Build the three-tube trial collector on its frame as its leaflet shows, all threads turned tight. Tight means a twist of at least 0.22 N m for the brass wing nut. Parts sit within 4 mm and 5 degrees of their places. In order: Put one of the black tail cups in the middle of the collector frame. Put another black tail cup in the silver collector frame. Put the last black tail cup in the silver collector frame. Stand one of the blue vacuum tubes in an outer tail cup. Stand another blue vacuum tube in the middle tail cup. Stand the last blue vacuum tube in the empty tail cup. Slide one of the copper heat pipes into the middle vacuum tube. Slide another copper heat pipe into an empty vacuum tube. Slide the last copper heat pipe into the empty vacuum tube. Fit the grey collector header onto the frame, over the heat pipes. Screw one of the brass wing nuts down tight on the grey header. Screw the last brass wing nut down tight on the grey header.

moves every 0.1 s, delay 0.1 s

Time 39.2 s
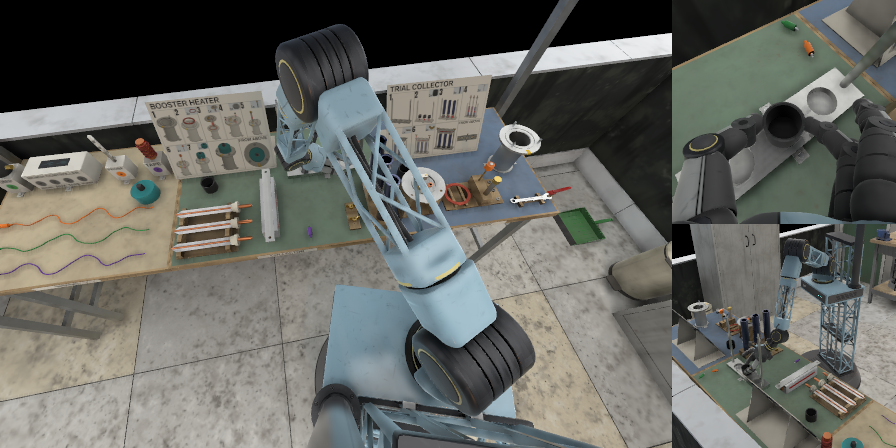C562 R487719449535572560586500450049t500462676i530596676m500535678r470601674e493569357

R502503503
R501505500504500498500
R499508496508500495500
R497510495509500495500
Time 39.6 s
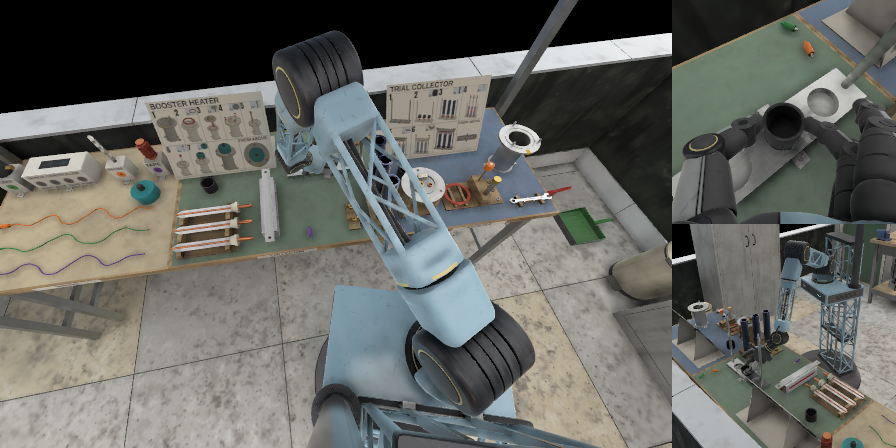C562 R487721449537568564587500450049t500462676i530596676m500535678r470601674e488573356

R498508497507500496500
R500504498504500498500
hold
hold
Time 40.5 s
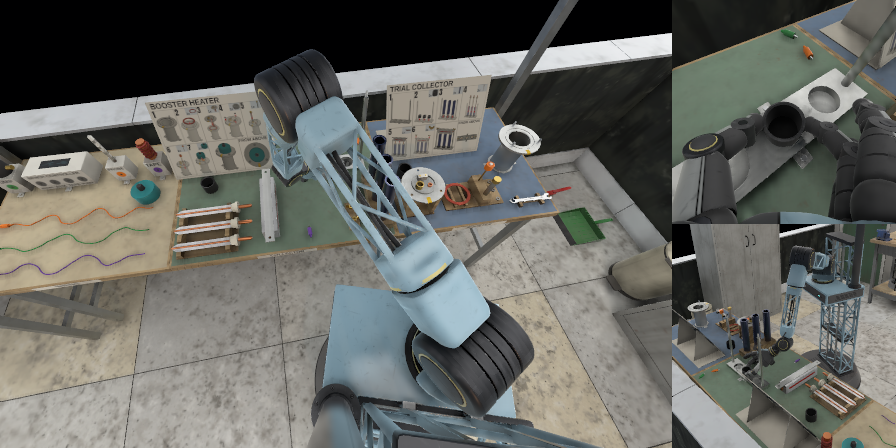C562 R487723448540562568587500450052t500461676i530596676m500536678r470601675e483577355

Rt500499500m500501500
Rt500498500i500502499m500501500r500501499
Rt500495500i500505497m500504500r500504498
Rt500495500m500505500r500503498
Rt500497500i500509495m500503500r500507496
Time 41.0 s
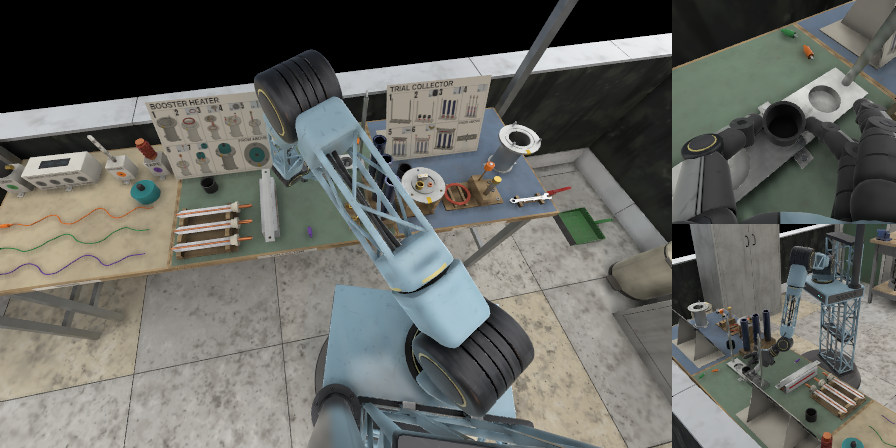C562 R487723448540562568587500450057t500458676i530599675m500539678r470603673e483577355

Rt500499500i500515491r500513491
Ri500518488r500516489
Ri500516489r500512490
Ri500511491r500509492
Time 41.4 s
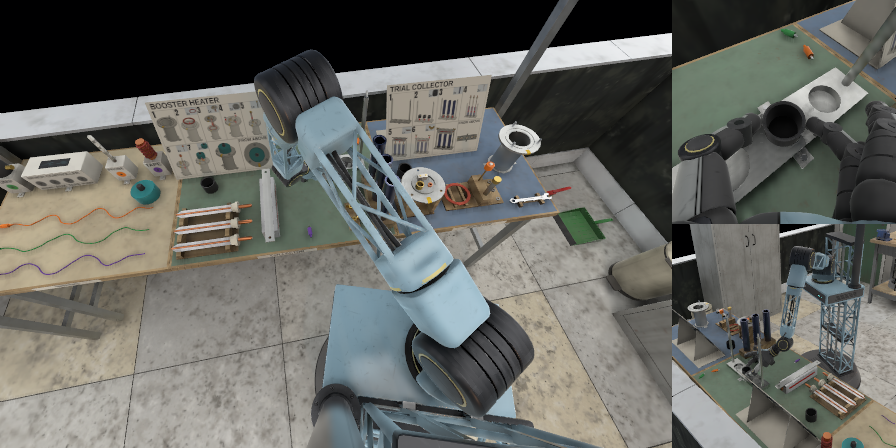C562 R487723448540562568587500450061t500457676i530615665m500541678r470617664e483577355

Ri500507494r500505496
Rr500507494
R499493497t500497500m500503500
R496482493
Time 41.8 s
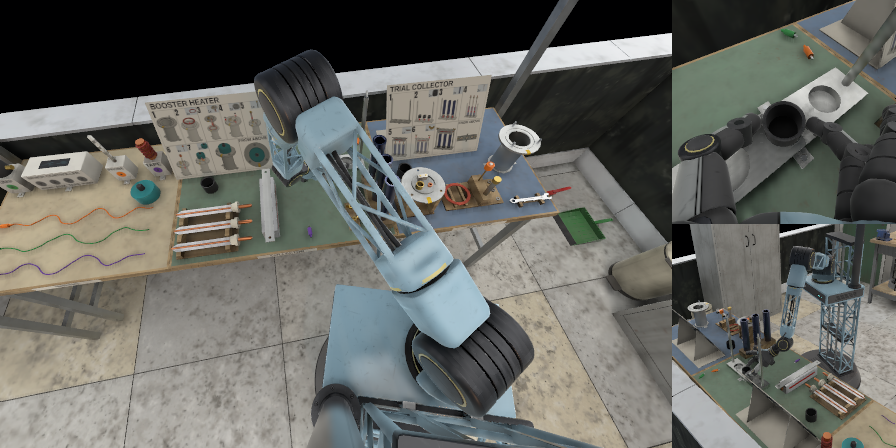C562 R487723448540562568587500450061t500457676i530623658m500541678r470621660e483576354

R496468489499499500500i500501499r500503497
R499455487497498499500
R503446487495495498500e516448477
R505441488493492497500r500503497e521444474
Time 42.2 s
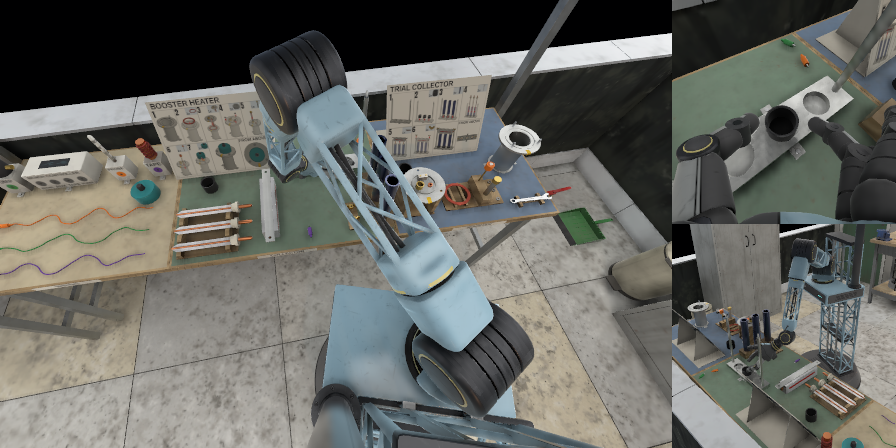C562 R486708444538563567588498452066t500454676i530624657m500544678r470622659e487560347

R506440489492490496500
R507438491492488495500
R510438492493487495500
R515437492496488495500
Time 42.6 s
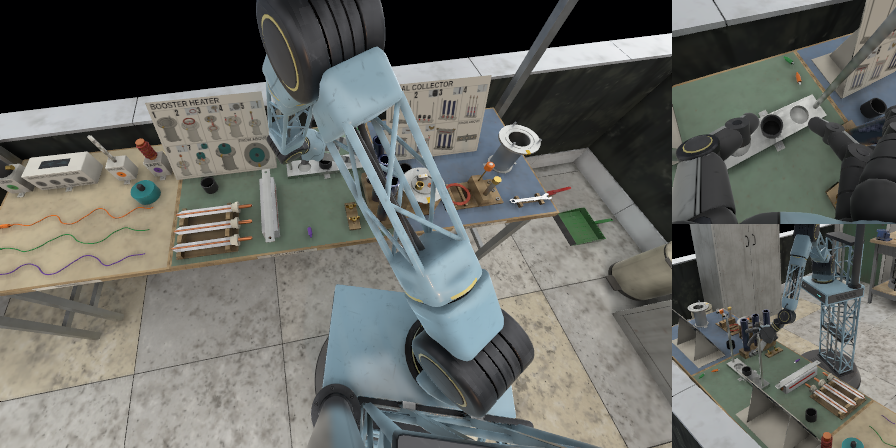C562 R488683439531568566594488468066t500454676i530625657m500544678r470622660e500537335

R523440493498490495500
R535448495501493496500
R548460497504496499500
R559479499505499502500
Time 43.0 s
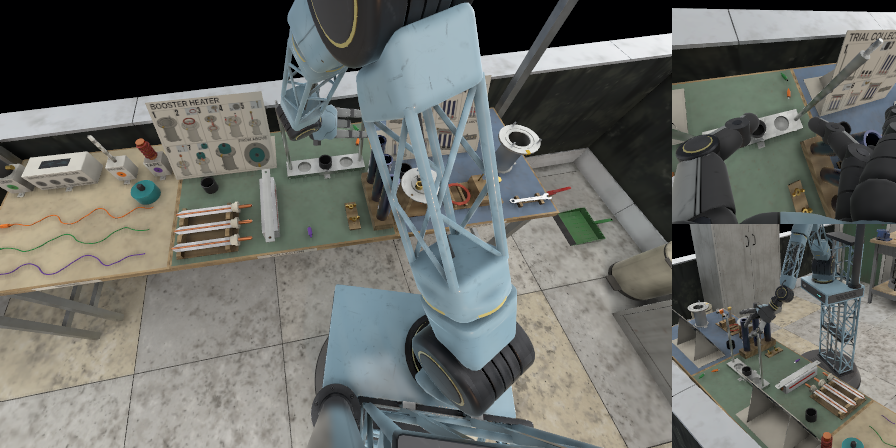C562 R500659437526567570596482481066t500454676i530625657m500544678r470622660e514521323

R564495502504501504500
R565509505502502505500
R564515508499502506500
R563520513493500506500
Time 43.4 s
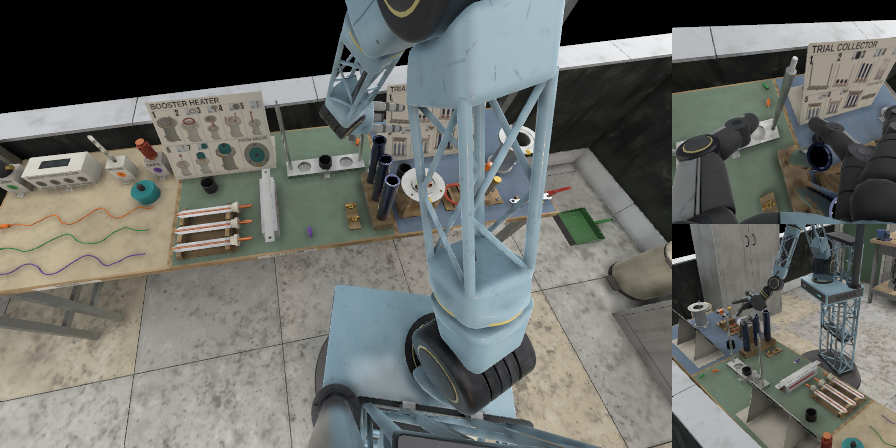C562 R526658437523565572597489479066t500454676i530625657m500544678r470622660e527518324

R559523517488497505500
R553526519484494505500
R546527519482492504500
R541531515481491503500
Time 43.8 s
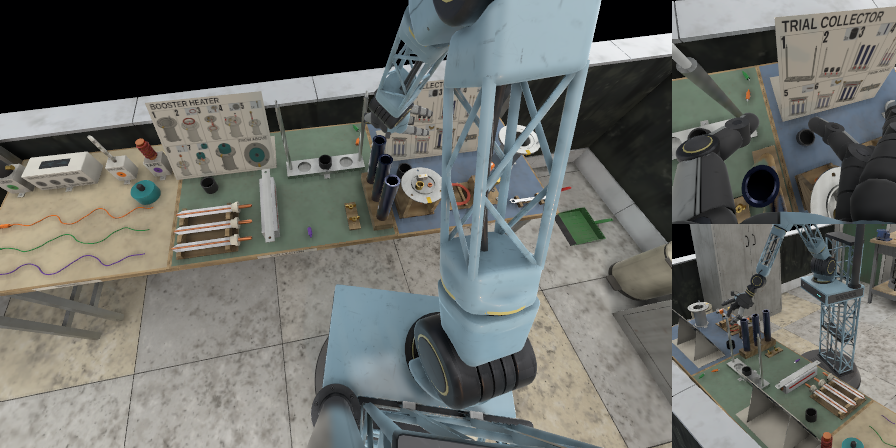C562 R550669444514579560599493486066t500454676i530625657m500544678r470622660e535523335

R535535510480490503500
R532541502479489503500
R530548491479489502500
R523553482481489502500
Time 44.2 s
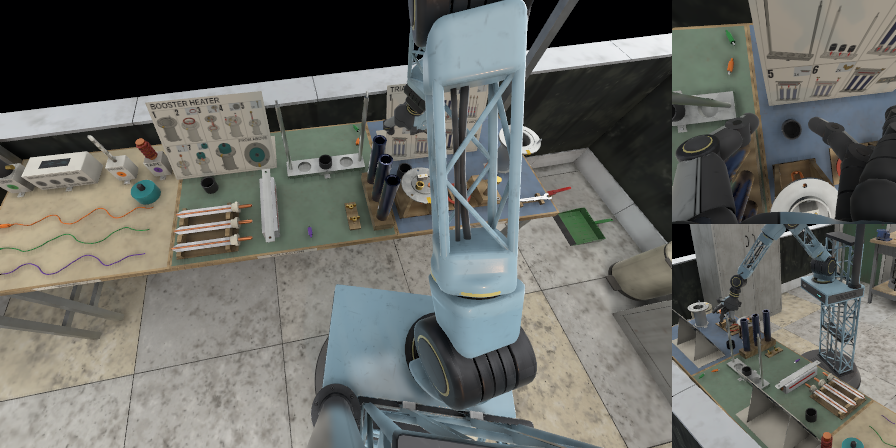C562 R565685447503593536600495503066t500454676i530625657m500544678r470622660e533538351

R514550479486491502500
R508542481491494502500
R504531487
R501519494
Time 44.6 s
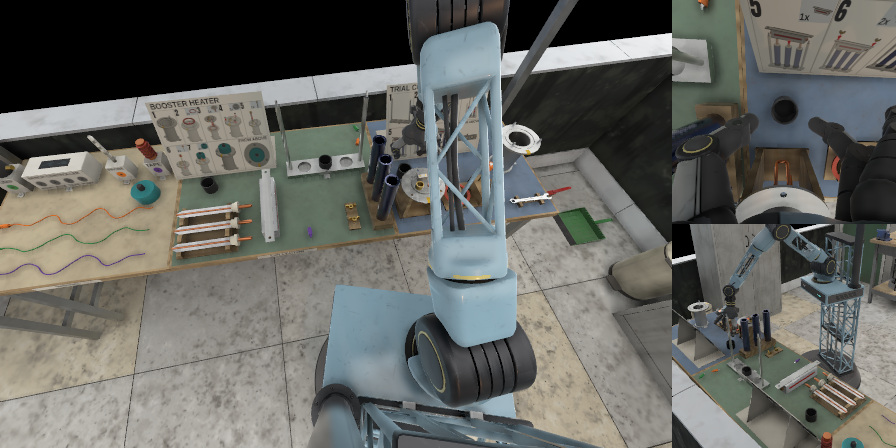C562 R570705438497598518599500516066t500454676i530625657m500544678r470622660e538548361

R500508498500500500500
hold
hold
R501509502499500500500
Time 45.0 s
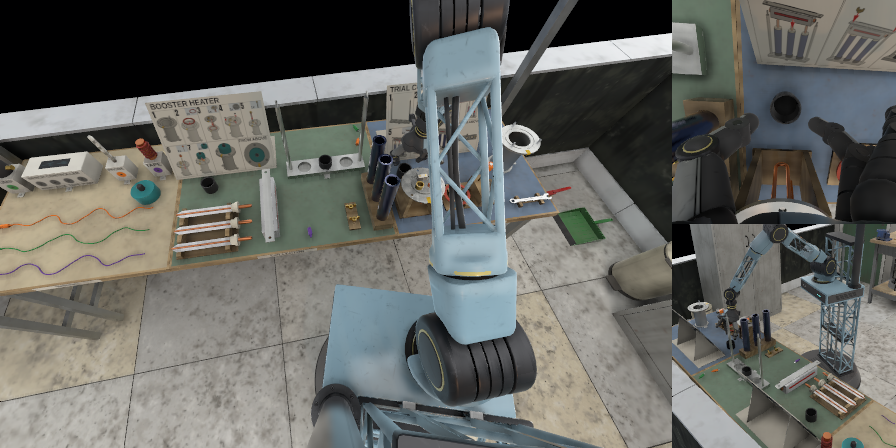C562 R570708437497598518599500516066t500454676i530625657m500544678r470622660e539549362

R501519504
R501526504
R501525504
R501523503
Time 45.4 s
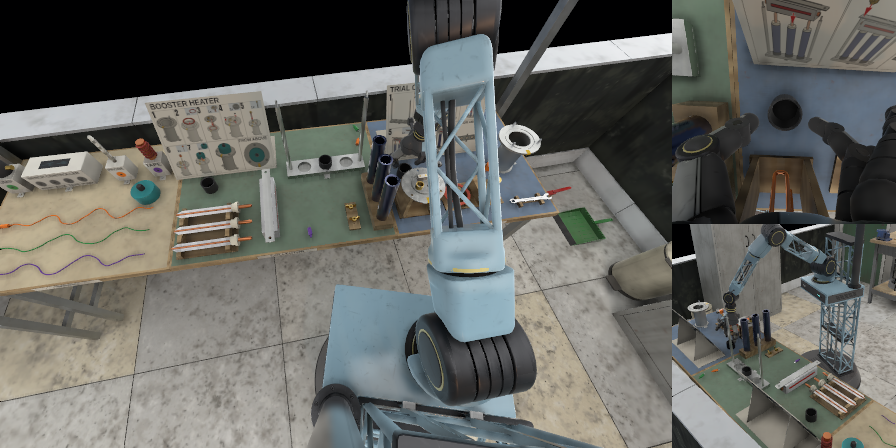C562 R571716439497599516599500516066t500454676i530625657m500544678r470622660e540556367

R500520502
R500511500
R500503500
hold
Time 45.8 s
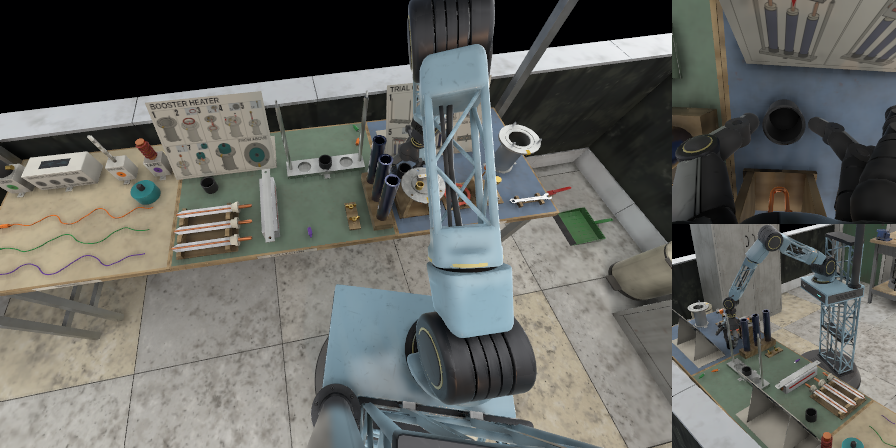C562 R571723440497599517599500516066t500454676i530625657m500544678r470622660e542560369

hold
Rt500503500m500496500r500503497
Rt500507500m500493500
Rt500510500m500490500
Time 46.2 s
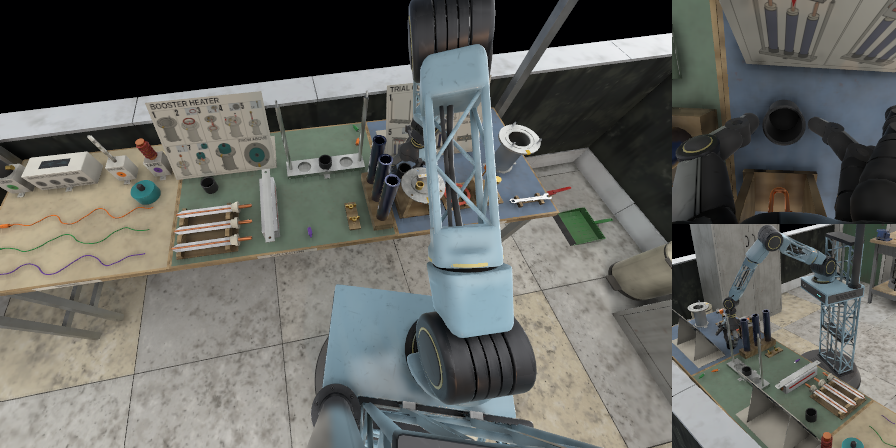C562 R571723440497599517599500516062t500456676i530625657m500541678r470622660e542560369

Rt500503499i500499501m500495499r500503498
Rt500510498i500495504m500486497r500500499
Rt500516496i500493506m500476493r500496503
Rt500520495i500492506m500472491r500492506
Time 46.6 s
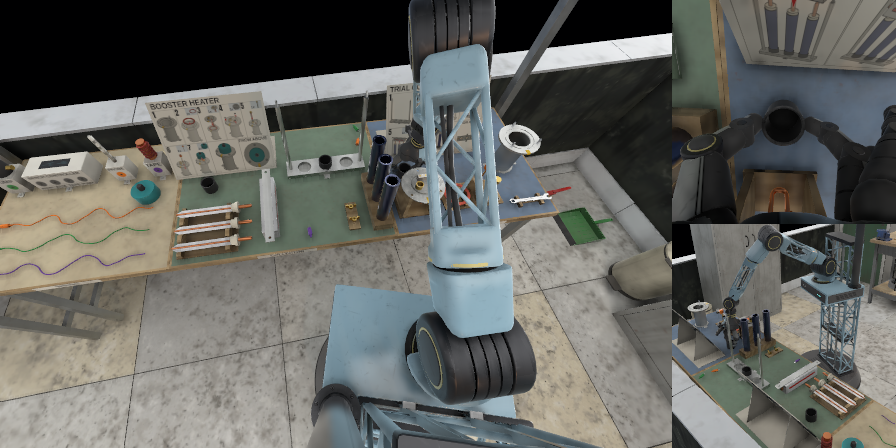C562 R571723440497599517599500516050t500461675i530621660m500535677r470621660e542560369

Ri500492506m500474492r500492506
Ri500492506r500492506
Rt500517496i500492505m500475493r500492505
Rt500516497i500492505m500476494r500492505
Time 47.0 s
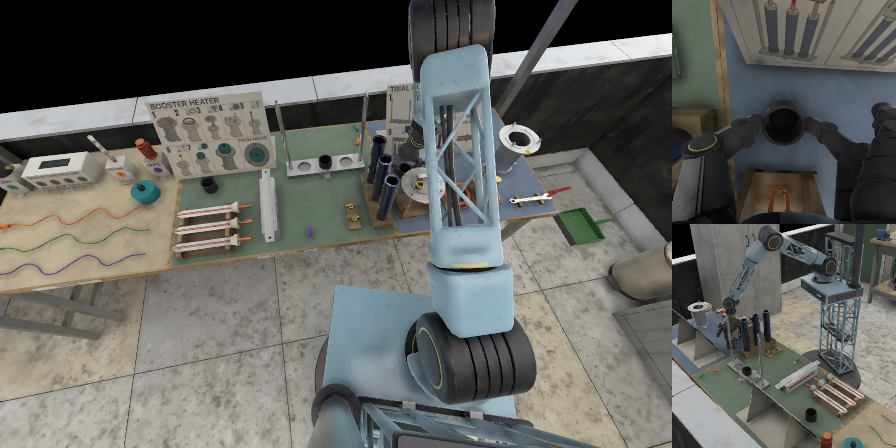C562 R571723440497599517599500516049t500462675i530612667m500535677r470612667e542560369

R500492501t500515497i500492505m500477494r500492505
R499479503i500492505m500478494r500492505
R497463508500499500500t500514497i500492504r500492505
R494450515i500492504m500479494r500491504
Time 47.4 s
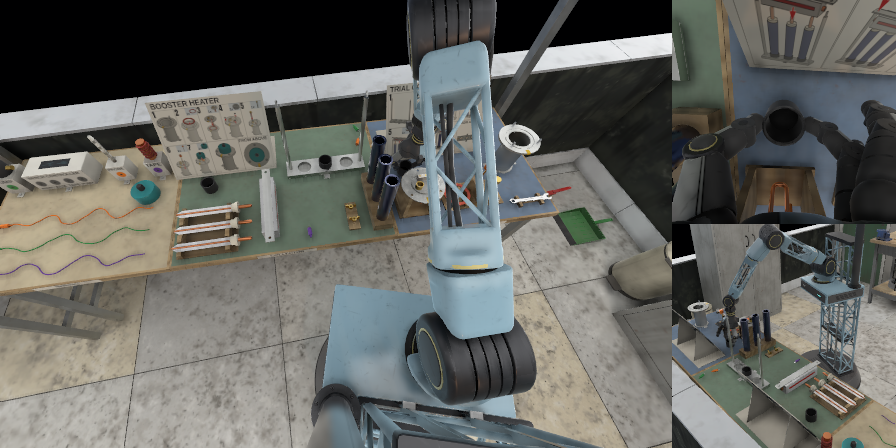C562 R570715441497599517599500516049t500462675i530602672m500535678r470602673e539556366

R490444523500498501500t500513497i500493504m500480495
R488443529i500495503r500495502
R488445532499498500500
R486446533499497500500
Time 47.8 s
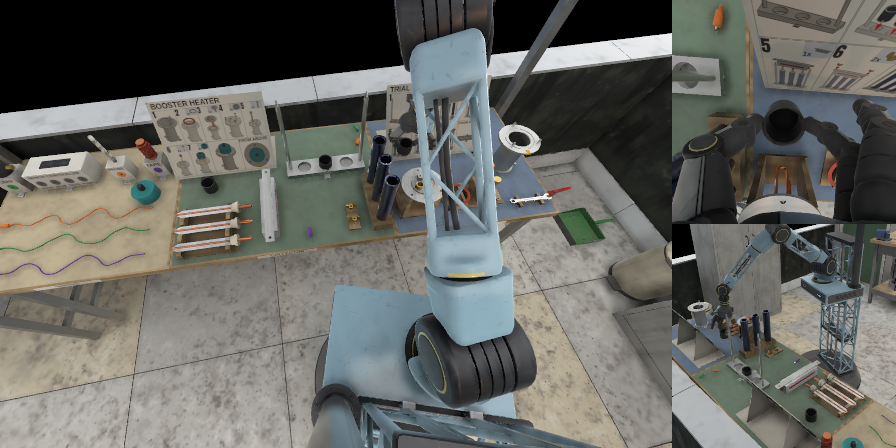C562 R566691452496599517598501518049t500462675i530596676m500535678r470595676e532549360

R484446534499497501500
R484447534500497501500
R479449533500496501500
R475450532500495502500
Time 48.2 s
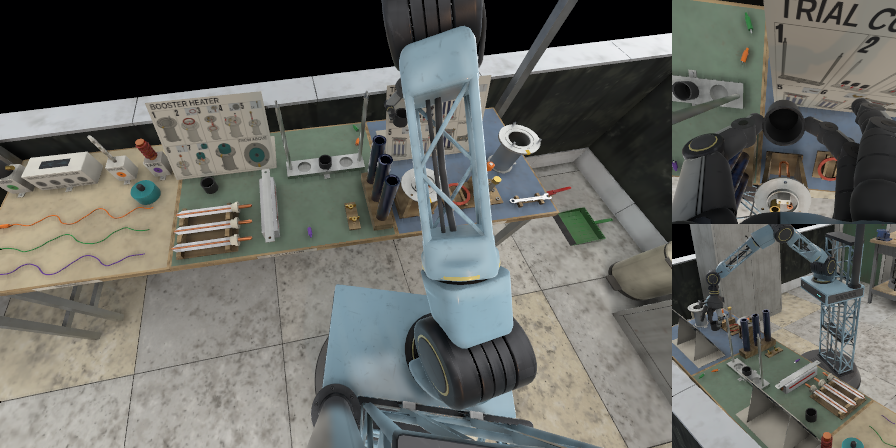C562 R558669466494599516597502523049t500462675i530595676m500535678r470595676e529547358

R467454529500493502500
R459462524500490502500e490507502
R447475516500488503500e481509501
R439489507500486503500
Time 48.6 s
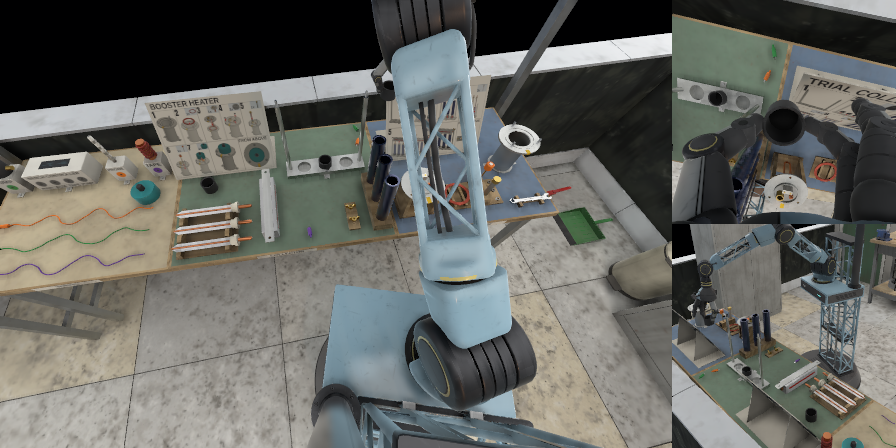C562 R541652476489598514593505536049t500462675i530595676m500535678r470595676e525550359

R438502498500484503500
R438512492501484503500
R440521488501485503500
R443527485501485503500
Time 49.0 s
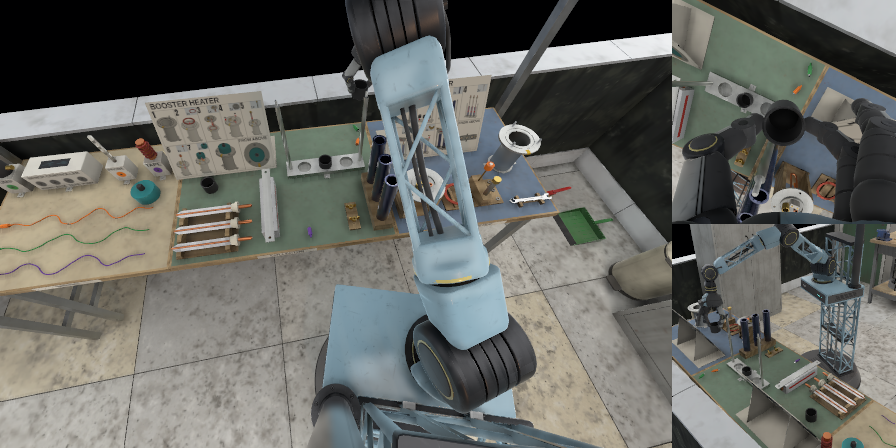C562 R515656474483598511582508556049t500462675i530595676m500535678r470595676e517551357

R447531483501485502500
R451535480501486502500
R453539478501487502500
R458542475502488502500
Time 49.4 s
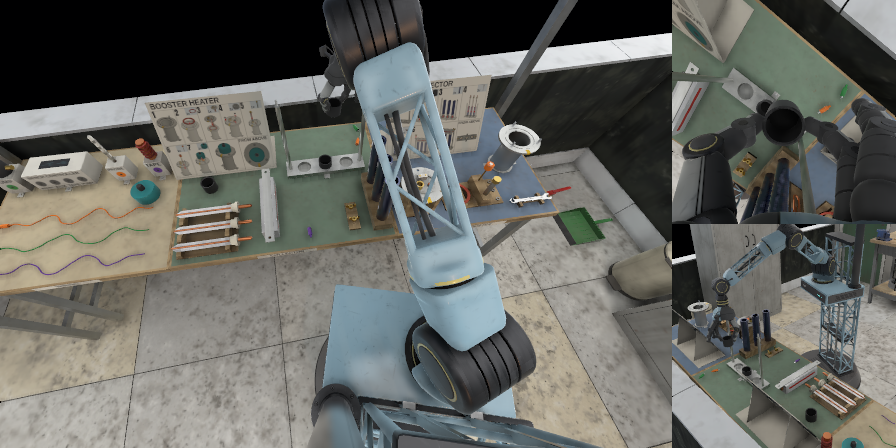C562 R493671466478597509569509572049t500462675i530595676m500535678r470595676e510553356

R461544474502488502500
R463545473502489502500
R466548473501489502500
R468549474501490502500
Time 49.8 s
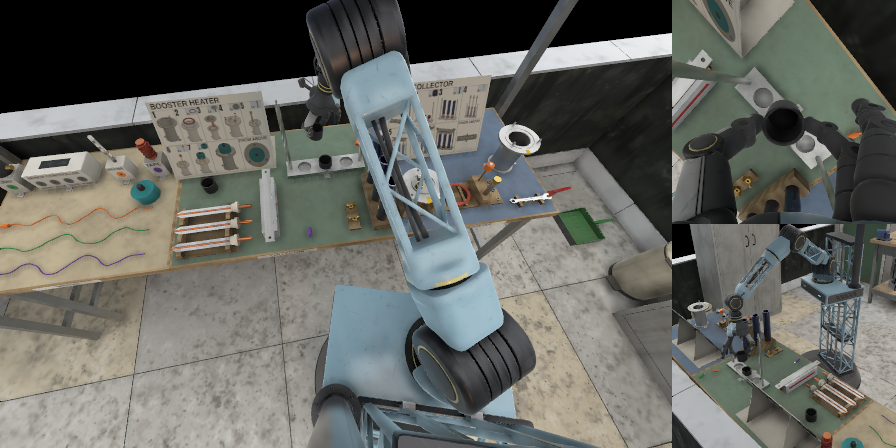C562 R477691455475596507555508583049t500462675i530595676m500535678r470595676e505557356

R473548477502491502500e498516510
R479544482502493501500e500517511
R488536489501495501500e499517510
R493526494e499514508
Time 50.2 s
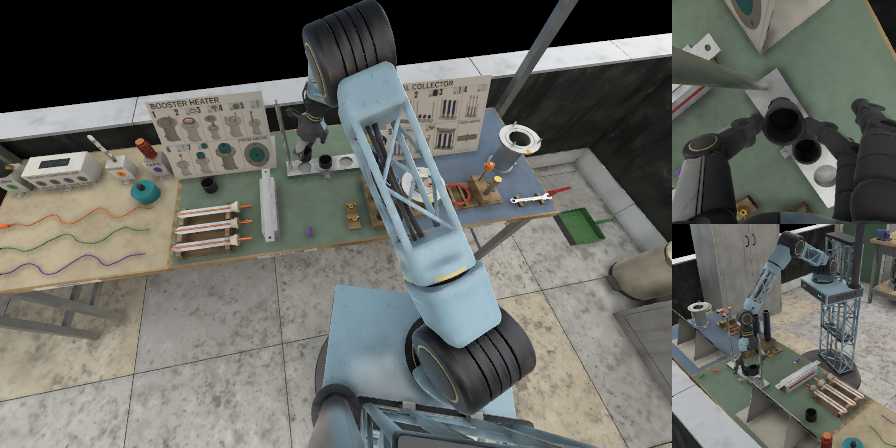C562 R467709447473596506545507589049t500462675i530595676m500535678r470595676e503564360

R497515497
R500505499
hold
hold
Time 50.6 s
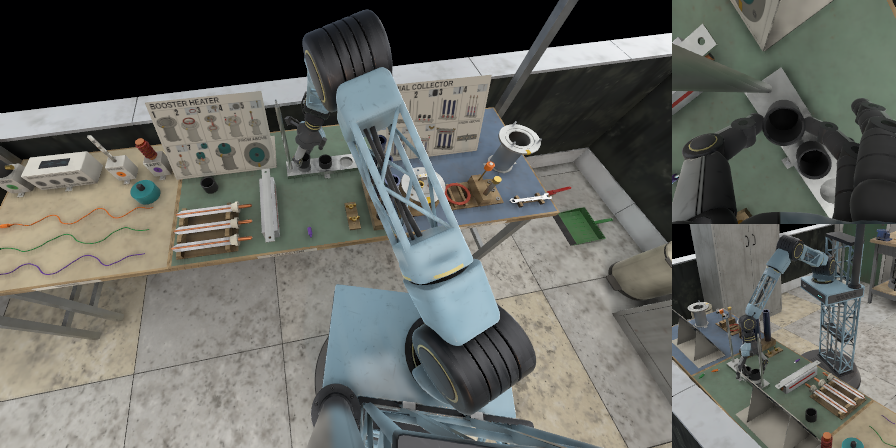C562 R467713447472596506545507589049t500462675i530595676m500535678r470595676e503566361

R501506500
R502513500500499501500
R502514500
R501509501
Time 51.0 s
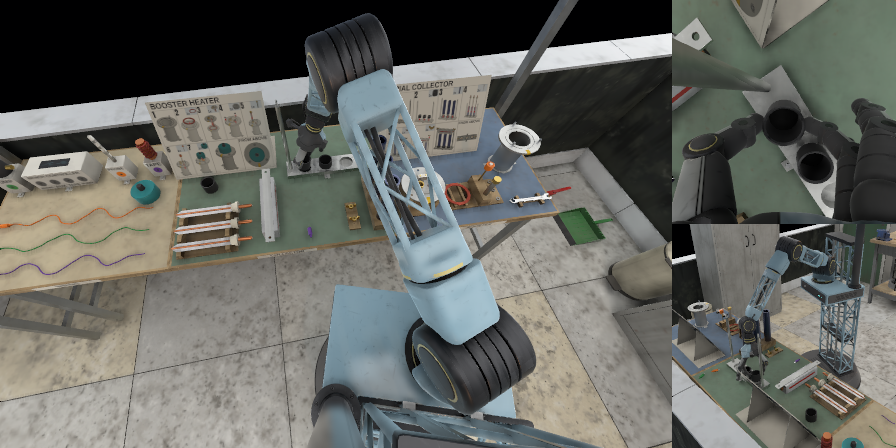C562 R467718447471596506544508589049t500462675i530595676m500535678r470595676e504569363

R501504500
R503503500500500499500
R501505500501501495500
R496506500501500490500
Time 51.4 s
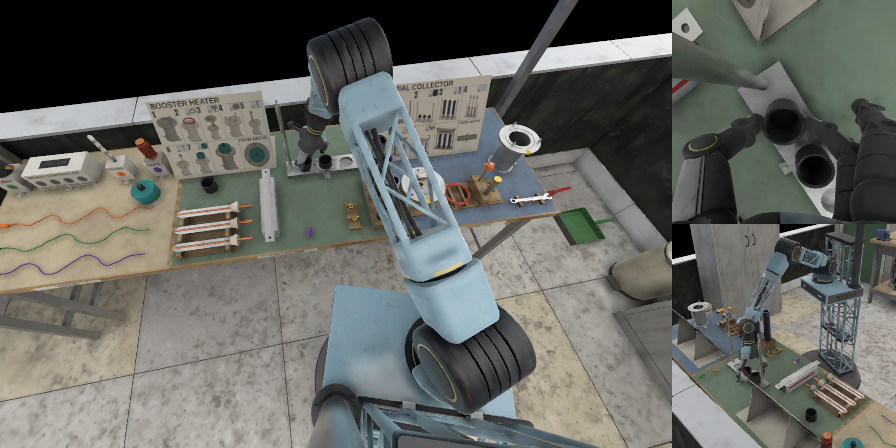C562 R467719447474596506545507589049t500462675i530595676m500535678r470595676e502571363

R495508500501500489500
R496507500501500492500
R499503500
R500502500500500498500
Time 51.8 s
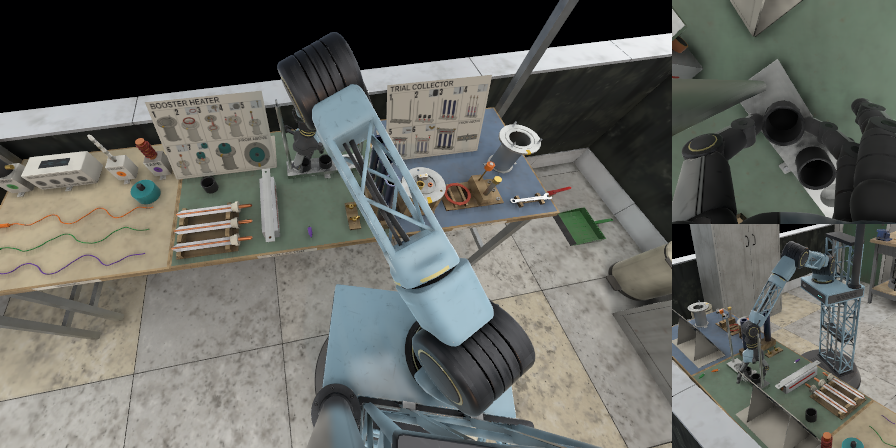C562 R466722447484599507545501589049t500462675i530595676m500535678r470595676e492574359

Rt500513497m500482495
hold
Rt500510498m500486497
Rt500503499m500495499
Rt500499500m500501500
hold
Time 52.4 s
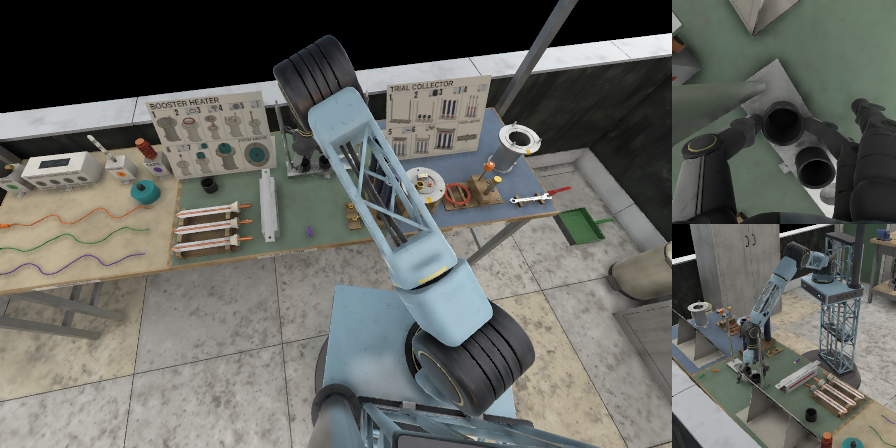C562 R466722447485599507545500589051t500460675i530595676m500535678r470595676e491575359

Rm500501500
Rt500499500m500501500
Rt500497500m500503500
Rt500496500m500504500
Rm500503500
Rt500499500i500511494m500503500r500511494
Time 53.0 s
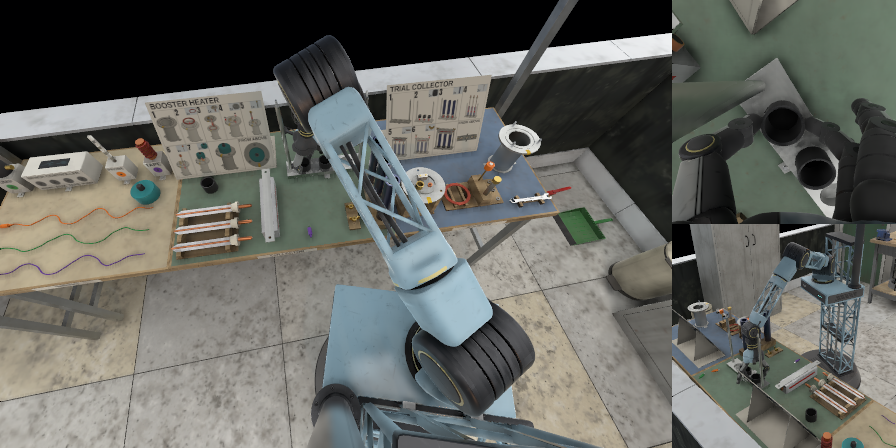C562 R466722447485599507545500589058t500457675i530595676m500539678r470595676e491575359

Ri500519489r500517491
Ri500523486r500517491
Ri500518487r500516490
Ri500512491r500514489
